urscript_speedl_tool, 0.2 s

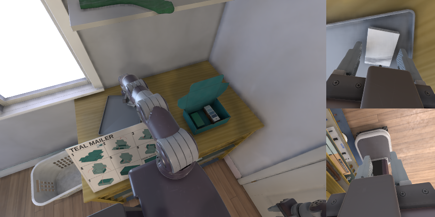R 469 763 -21, -6 100 -3, 36 0 -93, 38. L -216 857 638, 3 100 6, 94 -1 -33, 72. Base. Head 68 56. Camera 887, 0 83 56, 100 0 0

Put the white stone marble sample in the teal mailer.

speedl(in_tool([0.000, 0.000, 0.000, 0.00, 0.00, 0.00]), a=5) # right
rq_move(153) # right
speedl(in_tool([-0.001, -0.001, 0.034, 0.00, 0.00, 0.00]), a=5) # left
rq_move(61) # left
set_base([0.000, 0.000, 0.00])
set_head([0.00, 0.00])
